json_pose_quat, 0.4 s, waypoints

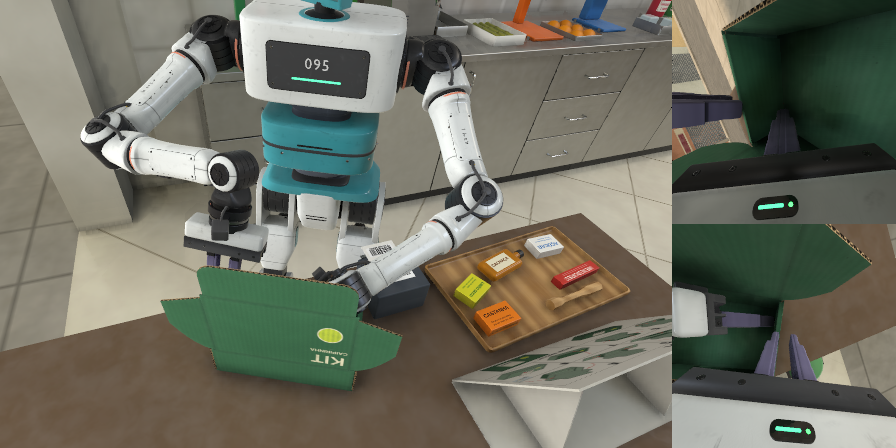R 509 -108 894, 32 -10 -94, -1 -99 10, 20. L 546 -75 818, 15 -76 -64, -9 63 -77, 0. Base. Camera 924 121 1502, -74 -5 -67, -13 99 6
{"right": {"position": [0.509, -0.108, 0.894], "rotation": [0.051, 0.985, 0.005, 0.165], "gripper": 0.020}, "left": {"position": [0.546, -0.075, 0.818], "rotation": [0.046, -0.074, 0.902, -0.423], "gripper": 0.000}, "base": [0.000, 0.000, 0.000]}

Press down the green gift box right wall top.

{"right": {"position": [0.510, -0.111, 0.894], "rotation": [0.057, 0.986, 0.003, 0.157], "gripper": 0.022}, "left": {"position": [0.545, -0.051, 0.838], "rotation": [0.038, -0.080, 0.904, -0.418]}}
